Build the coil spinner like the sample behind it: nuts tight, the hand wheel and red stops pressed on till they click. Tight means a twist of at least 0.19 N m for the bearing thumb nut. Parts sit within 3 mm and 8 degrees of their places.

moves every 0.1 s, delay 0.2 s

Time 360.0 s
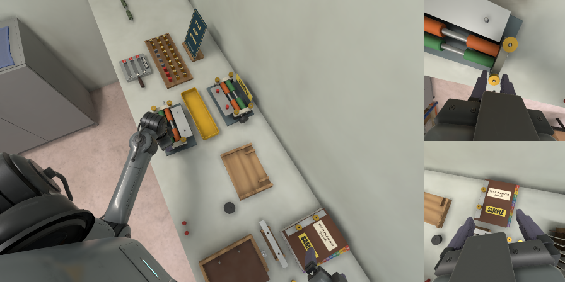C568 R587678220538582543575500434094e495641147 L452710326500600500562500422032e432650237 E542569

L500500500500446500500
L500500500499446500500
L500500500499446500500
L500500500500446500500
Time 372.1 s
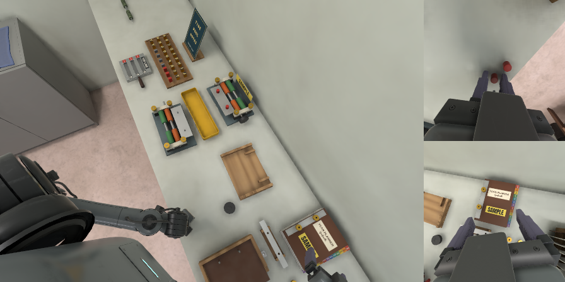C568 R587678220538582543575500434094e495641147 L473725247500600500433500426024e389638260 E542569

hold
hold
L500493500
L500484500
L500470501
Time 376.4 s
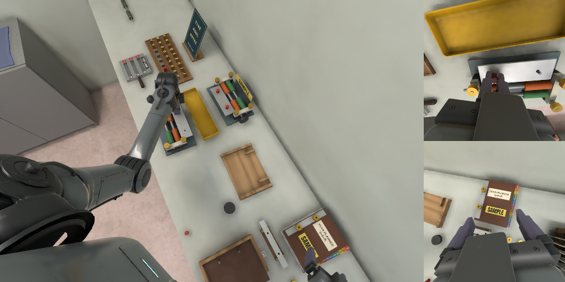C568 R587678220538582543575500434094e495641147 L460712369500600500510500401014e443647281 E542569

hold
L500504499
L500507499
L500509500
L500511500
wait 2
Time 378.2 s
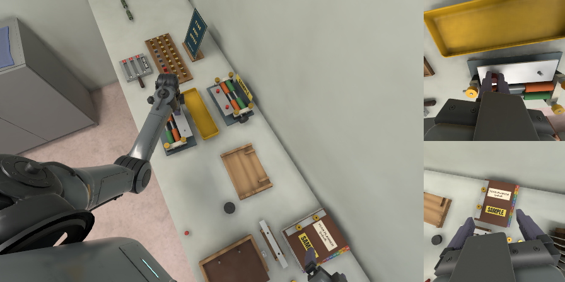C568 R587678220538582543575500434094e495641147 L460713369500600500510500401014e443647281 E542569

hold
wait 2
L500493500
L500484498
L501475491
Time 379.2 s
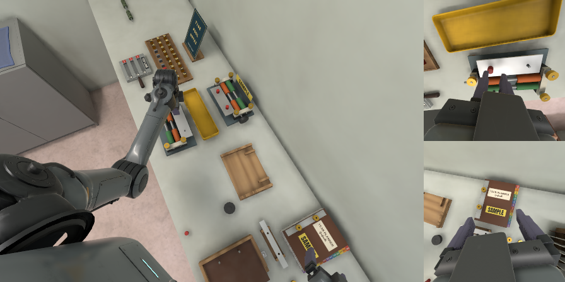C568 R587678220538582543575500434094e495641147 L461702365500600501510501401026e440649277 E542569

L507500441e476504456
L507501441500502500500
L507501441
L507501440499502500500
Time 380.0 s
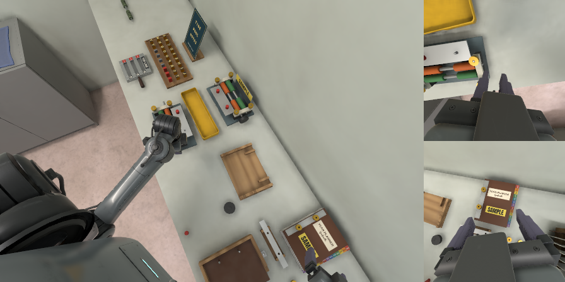C568 R587678220538582543575500434094e495641147 L467699316500600501506501400026e418649240 E542569

L507500442500502500500
L507500443500502500500
L507500443
L508500442499502499500
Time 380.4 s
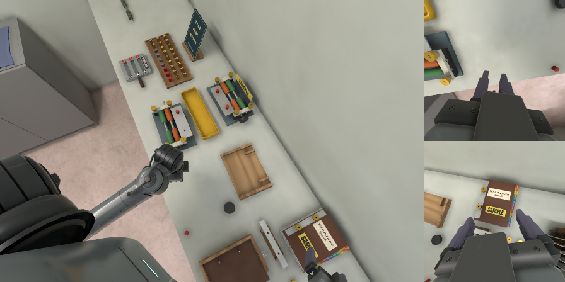C568 R587678220538582543575500434094e495641147 L470699290500600501504501400026e400641234 E542569

L509500441
L509500442500502499500
L507503444500502500500
L506513451
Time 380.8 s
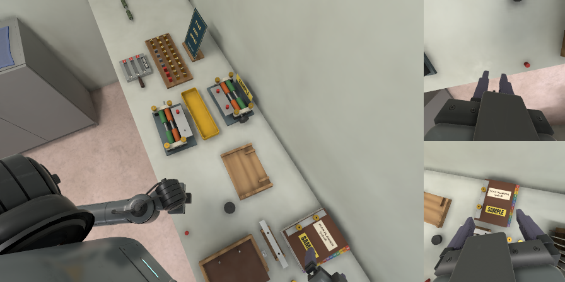C568 R586678220538582543575500434094e495641147 L473699263500600500502500400026e385635252 E542569

L505522459
L503526473
L502525488
L502520497
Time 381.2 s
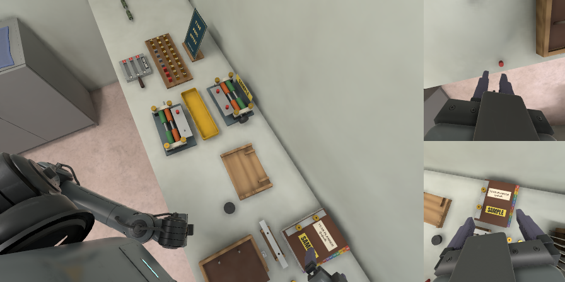C568 R587678220538582543575500434094e495641147 L475704241500600501500501400026e392638274 E542569

L501513500
L501507501
hold
hold
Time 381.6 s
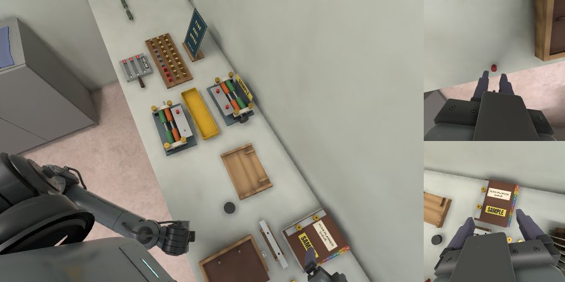C568 R587678220538582543575500434094e495641147 L476713238500600500500500400026e394639271 E542569

hold
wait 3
L501500501
hold
hold
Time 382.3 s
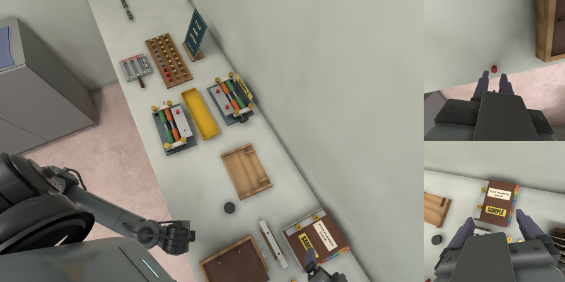C568 R587678220538582543575500434094e495641147 L476713238500600500500500400026e394639271 E542569

hold
L500506500
L500513500
L499519500
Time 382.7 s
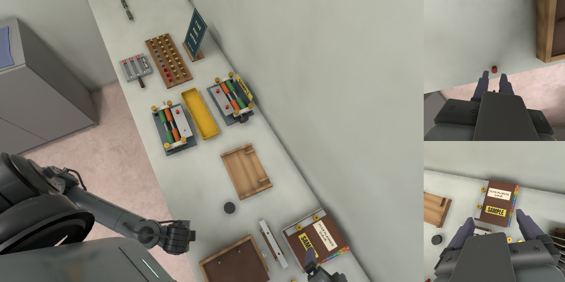C568 R587678220538582543575500434094e495641147 L476714238500600500500500400026e394639271 E542569

L499522500
L500519500
L500513500
L500506500
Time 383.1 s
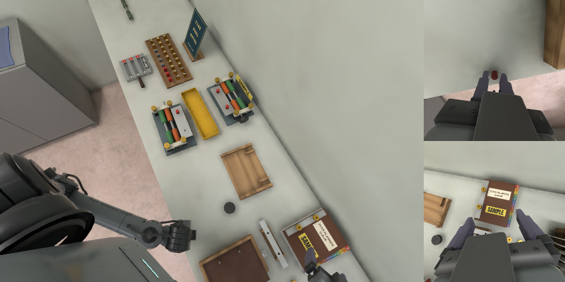C568 R587678220538582543575500434094e495641147 L476722238500600500500500400026e394640267 E542569

hold
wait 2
L500500501500500500473
hold
hold
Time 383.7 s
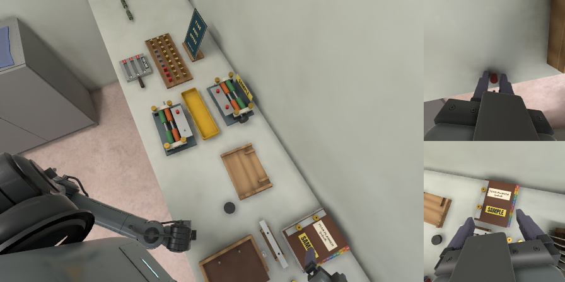C568 R587678220538582543575500434094e495641147 L476725238500600500500500400026e395641266 E542569

hold
hold
hold
hold
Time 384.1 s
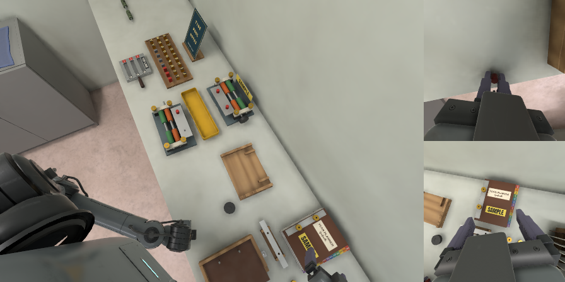C568 R587678220538582543575500434094e495641147 L476725238500600500500500400015e395641265 E542569

hold
L500493500
L500484500
L500471501
L500460504
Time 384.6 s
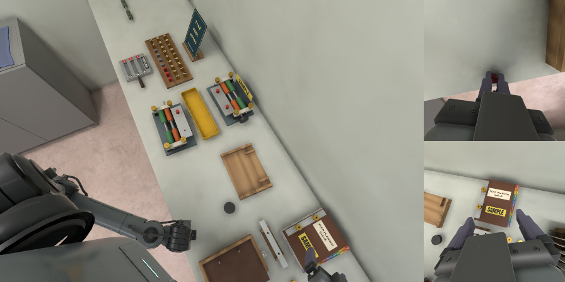C568 R587678220538582543575500434094e495641147 L476722238500600500500500400015e395641266 E542569

L499456513500501500500
L499459525e486492499
L499472538500501501500e482493477
L498485549500502501500e484496457
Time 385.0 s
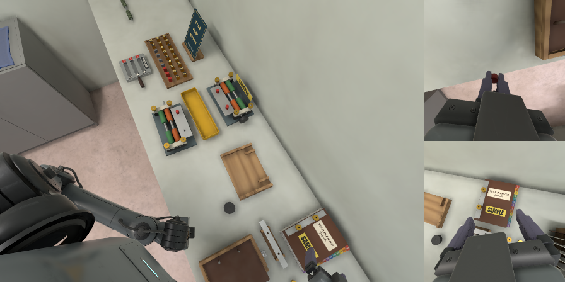C568 R587678220538582543575500434094e495641147 L476705243501600500499500400015e392638271 E542569

L497494556500503500500
L497499559501503500500
L496501560502503500500
L496501560502503500500
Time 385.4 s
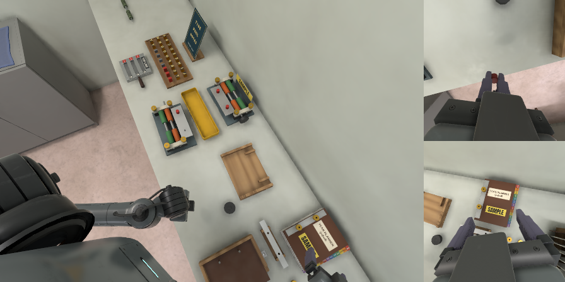C568 R586678220538582543575500434094e495641147 L475699264500600499496499400015e386636252 E542569

L495502558501503501500
L495502558
L496501559500502501500
L496500558500503500500
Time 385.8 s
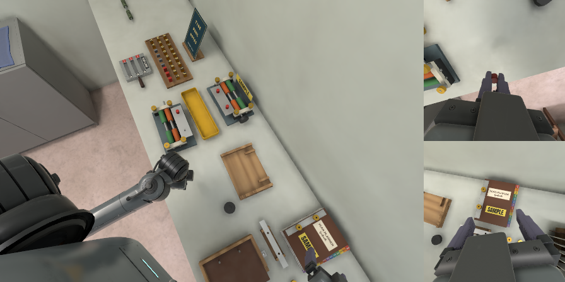C568 R587678220538582543575500434094e495641147 L473699289500600500491500400015e400642235 E542569

L496500558501503500500
L496501557501503500500
L496501558500503501500
L497500557500503501500
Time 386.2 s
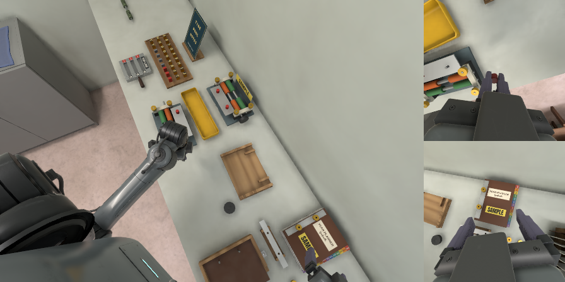C568 R587678220538582543575500434094e495641147 L472699315500600500487500401015e419649239 E542569

L497501553501502500500
L497505546
L498512532
L499517519
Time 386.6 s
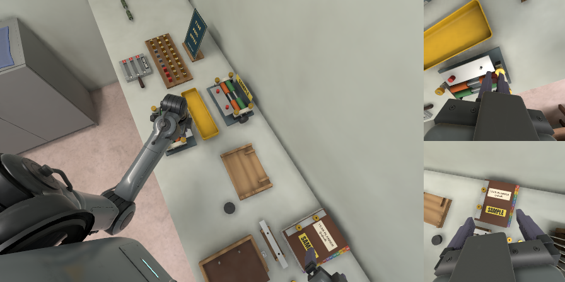C568 R587678220538582543575500434094e495641147 L471700339500600500484500401015e432652255 E542569

L499516507
L500511502
L500506500
hold
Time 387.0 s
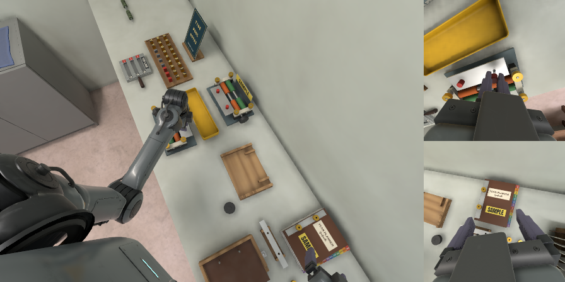C568 R587678220538582543575500434094e495641147 L470706346500600500484500401015e437651262 E542569

hold
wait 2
L500503500
L500507500
L500510500
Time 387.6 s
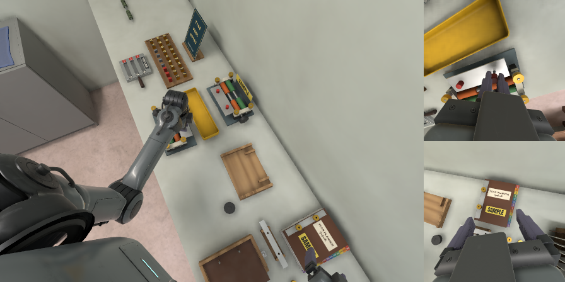C568 R587678220538582543575500434094e495641147 L470707346500600500484500401015e437651262 E542569

L500510500
L500509500
L500511500
hold
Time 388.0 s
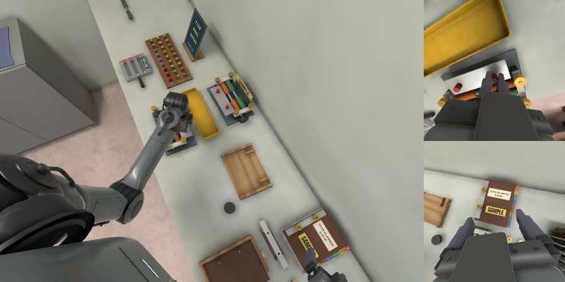C568 R587678220538582543575500434094e495641147 L470710346500600500484500401015e438651262 E542569

hold
L500508500
L500505500
L500500500
L500496500
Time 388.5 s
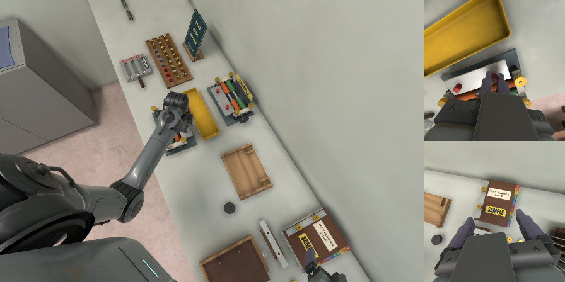C568 R587678220538582543575500434094e495641147 L470710346500600499484499401015e438651262 E542569

L501493500
L501493500
L500496501
hold
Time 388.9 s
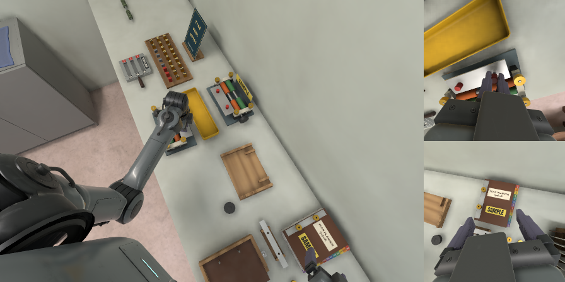C568 R587678220538582543575500434094e495641147 L470708346500600500484500401015e437651262 E542569

hold
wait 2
L499503499
L498506499
L498509499
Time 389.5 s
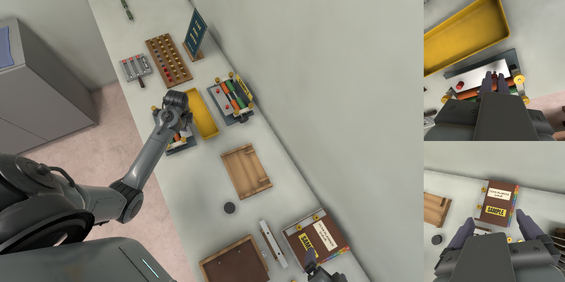C568 R587678220538582543575500434094e495641147 L470708347500600500484500401015e437651262 E542569

L499510500
L500509500
L499510500
L499511500
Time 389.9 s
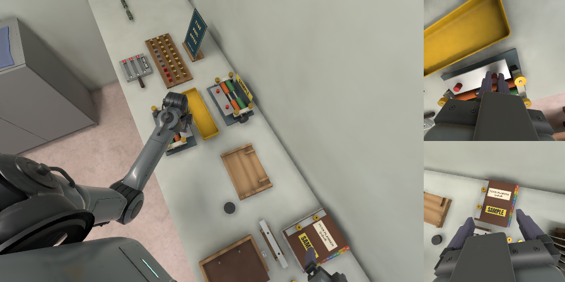C568 R587678220538582543575500434094e495641147 L470710346500600500484500401015e438651262 E542569

hold
hold
L499505500
L500494500
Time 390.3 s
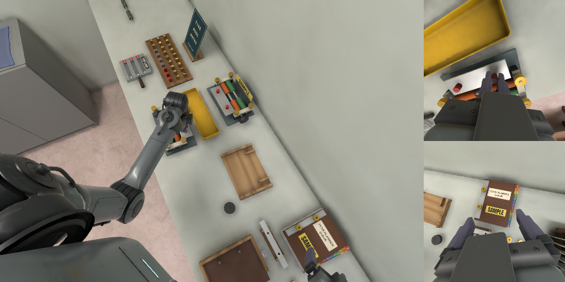C568 R587678220538582543575500434094e495641147 L470711346500600499484499401015e438651262 E542569

L500490501
L500486501
L501486501
L501492500
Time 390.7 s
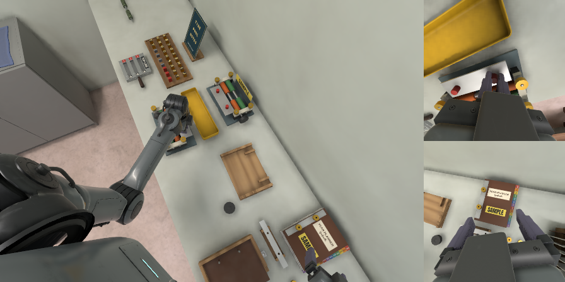C568 R587678220538582543575500434094e495641147 L470712346500600501484501401015e438651262 E542569

hold
L500499500
hold
hold
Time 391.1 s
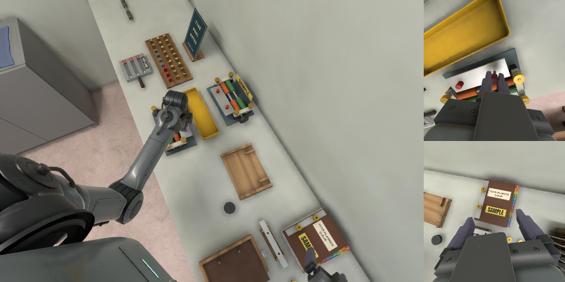C568 R587678220538582543575500434094e495641147 L470708346500600500484500401015e437651262 E542569

hold
L500503500
L499506500
L499509499
L500510499
L500509499
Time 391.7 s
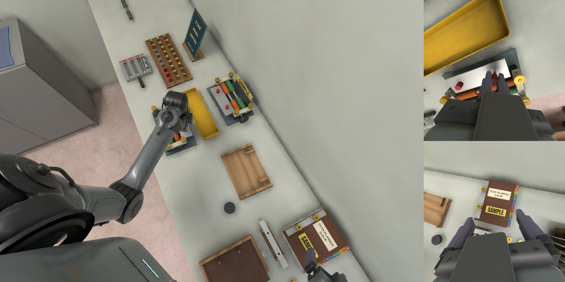C568 R587678220538582543575500434094e495641147 L470709346500600500484500401015e437651262 E542569

L500506500
L500503500
hold
hold
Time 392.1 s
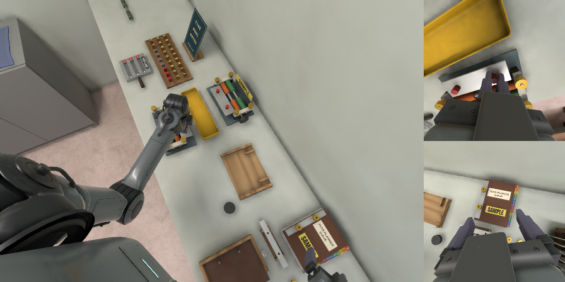C568 R587678220538582543575500434094e495641147 L470713346500600500484500401015e438651262 E542569

L500504500
L500506500
L500508500
L500510500
hold
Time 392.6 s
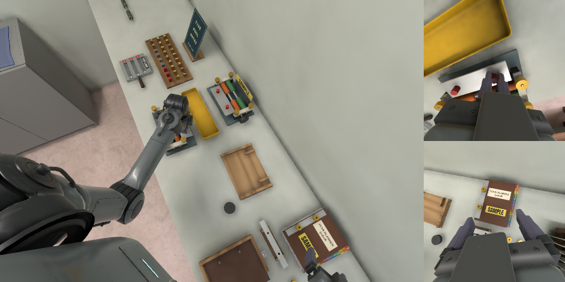C568 R587678220538582543575500434094e495641147 L470713346500600500484500401015e438651262 E542569

hold
L500507500
L500504500
L500501500
L500498500
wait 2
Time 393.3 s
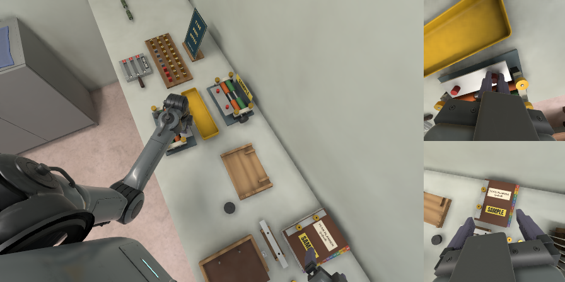C568 R587678220538582543575500434094e495641147 L470713346500600500484500401014e438651262 E542569

L500498500499500500511
hold
hold
hold
L500498500
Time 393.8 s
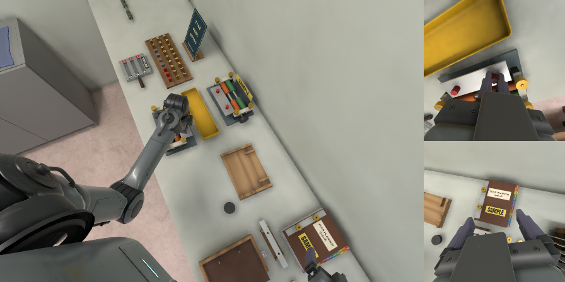C568 R587678220538582543575500434094e495641147 L470713346500600500484500401014e438651262 E542569

hold
hold
hold
hold
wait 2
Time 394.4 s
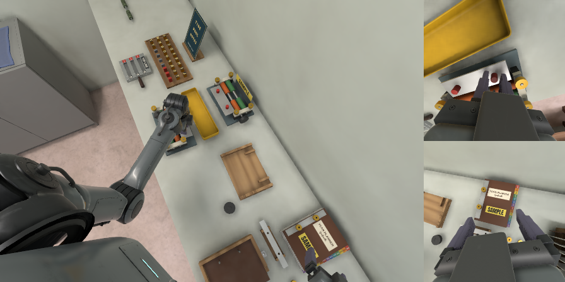C568 R587678220538582543575500434094e495641147 L470712346500600500484500401025e438651262 E542569

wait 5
L500494500500500500510
L500486499
L503476494e499501493
L508471486500499500500e499501488
L514477472500497500500
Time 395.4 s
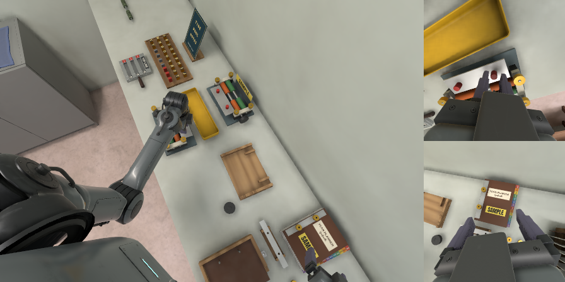C568 R587678220538582543575500434094e495641147 L470708346500600500484500401025e437651262 E542569

L520488461500494500500
L524496454500492500500
L526499451499490500500
L526500451499489500500
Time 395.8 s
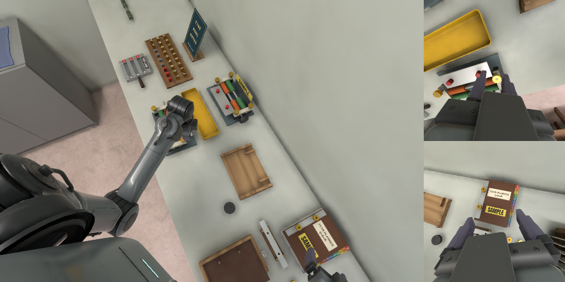C568 R587678220538582543575500434094e495641147 L477699332500600500491500400035e434652254 E542569

L526500451500489500500
L526500451500490499500
L527500451500490497500
L529500451501490490500
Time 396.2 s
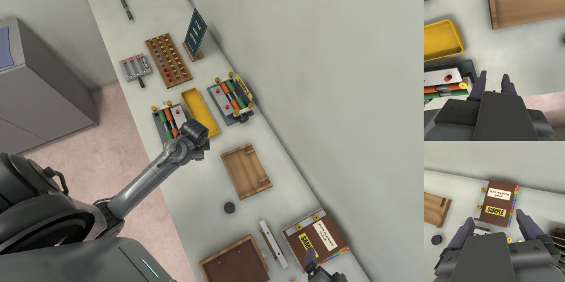C568 R587678220538582543575500434094e495641147 L489699310499600501507501400035e425651248 E542569

L531500452502491482500
L532500451504494475500
L534499452505497472500e490476429
L533499453506499471500e495469427
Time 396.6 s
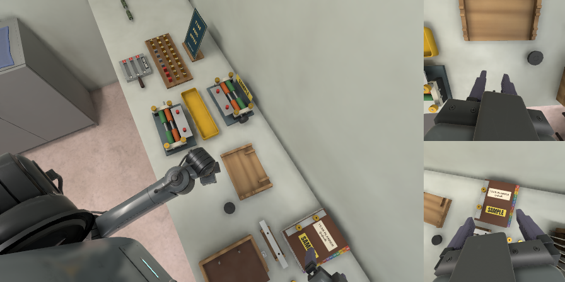C568 R587678220538582543575500434094e495641147 L502699289519598504520500402035e418649239 E542569

L532502456507500471500e493468442
L526511463506500475500e483481476
L519520473505500481500e482494500
L510524485503500488500e491500506
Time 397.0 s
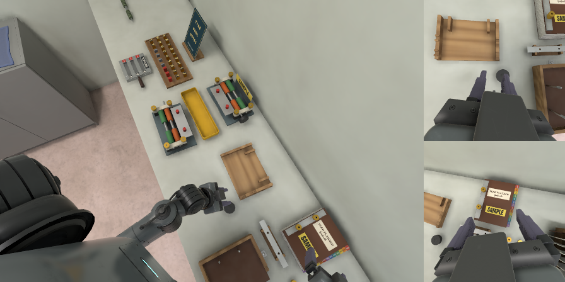C568 R587678220538582543575500434094e495641147 L516700268557581513522500403035e413637212 E542569

L505523492501501494500e499502505
L501518498501501498500
L500512501
L499506501500500500500
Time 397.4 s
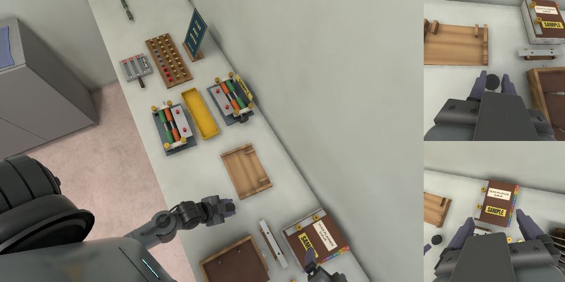C568 R587678220538582543575500434094e495641147 L520710262569571515522500402035e409636212 E542569

hold
hold
L500501500500500500528
hold
L500500500
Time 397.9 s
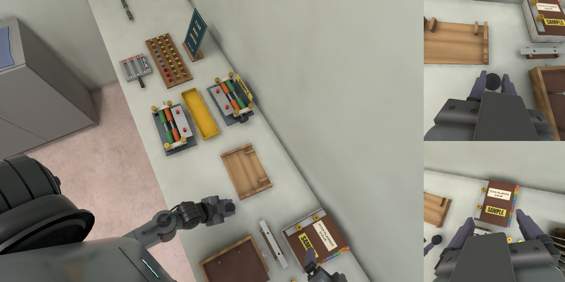C568 R587678220538582543575500434094e495641147 L520712262569571516522500402035e410637213 E542569

hold
hold
hold
hold
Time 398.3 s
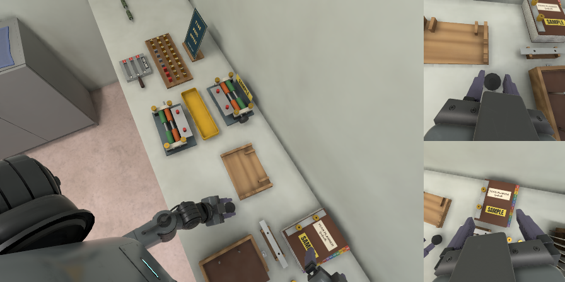C568 R587678220538582543575500434094e495641147 L520712262569571516522500402050e410637213 E542569

hold
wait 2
L500506500
L500513500
L500519500
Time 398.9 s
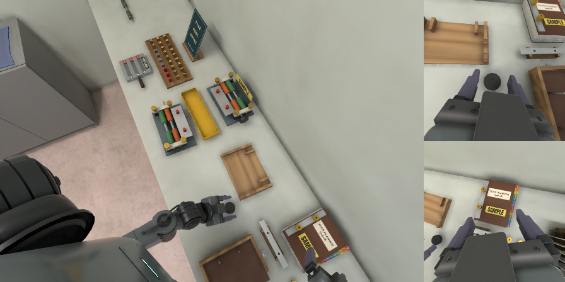C568 R587678220538582543575500434094e495641147 L520712262569571516522500402063e410637213 E542569

L500523500
L500519500
L500512500
L500506500
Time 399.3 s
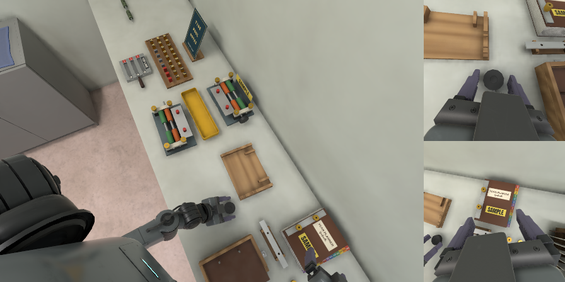C568 R587678220538582543575500434094e495641147 L520721262569571516522500402063e412639216 E542569

hold
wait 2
L500500500500500500460
L500500500500500500460
L500500500500500500460
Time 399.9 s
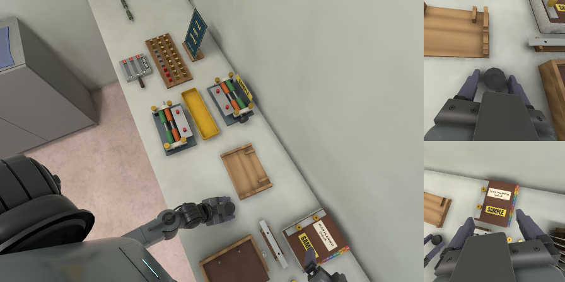C568 R587678220538582543575500434094e495641147 L520723262569571516522500402063e413640217 E542569

L500500500500500500460
L500500500500500500460
L500500500500500500490
L500500500500500500490
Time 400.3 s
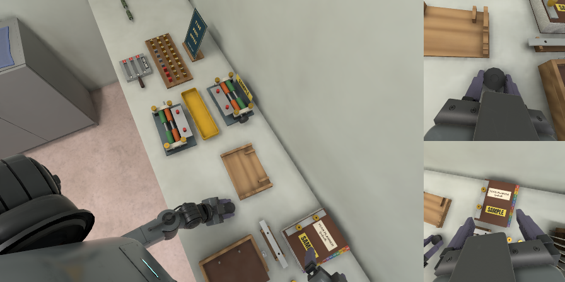C568 R587678220538582543575500434094e495641147 L520723262569571516522500402045e413640217 E542569

L500500500500500500490
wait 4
L500493500
L500487500499499500500
L500485500494494500500
L500485500488489500500
L500490500483484501500e508496487
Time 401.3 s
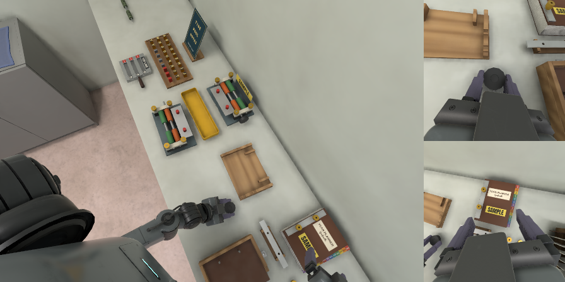C568 R587678220538582543575500434094e495641147 L520720262569571516523499403045e412639216 E542569

L500495500479479502500e508499493
L500498500475476502500e506502500
L500499500473474501500e505504505
L500500501471472501500e505505506
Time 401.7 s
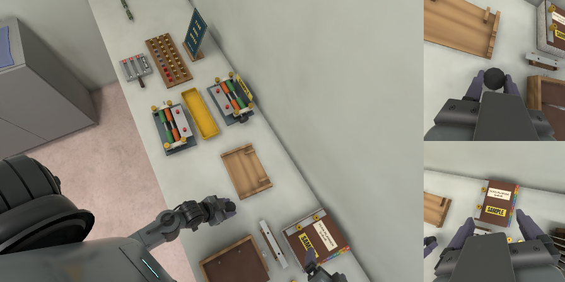C568 R587678220538582543575500434094e495641147 L520716262564575513545477414045e415637211 E542569

L500500500469471502500e506506507
L500500499467469502500e507506509
L500500500467468502500e508506508
L500501500466467502500e508507509
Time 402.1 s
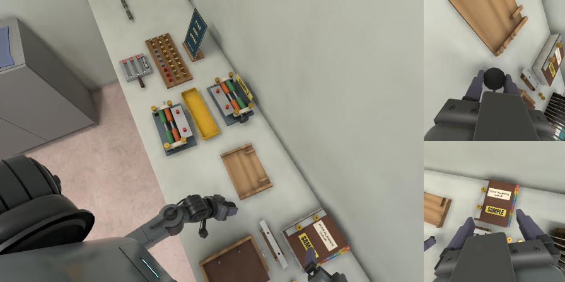C568 R587678220538582543575500434094e495641147 L520716262558581504574449457045e417639213 E542569

L500500499466467501500e509507510
L500500499467468501500e510506508
L500500499468470502500e509506510
L501500500470471502500e507506512
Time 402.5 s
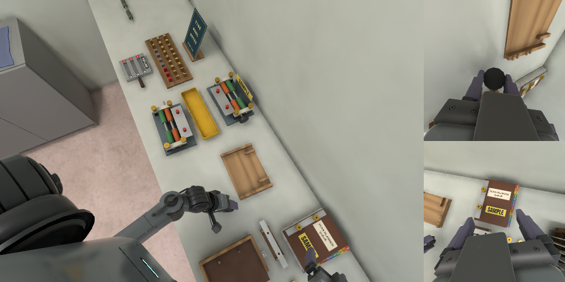C568 R587678220538582543575500434094e495641147 L520716262558581491580446525045e421642217 E542569

L500501500472473501500e506504508
L500503500474476501500e506504506
L500505499476478501500e502504508
L501507500481482501500e502503506
